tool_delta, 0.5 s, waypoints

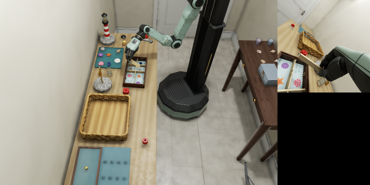R -79 1337 1410, -34 91 -22, -49 -38 -79, 0, tips 20 46 148, 30 65 150, 9 65 150, -13 52 67. Base. Camera 1522, 0 79 62, 100 0 0

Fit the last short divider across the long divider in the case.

R565513604533532450500t501513496i499493498m499494497r500500500 B500500500
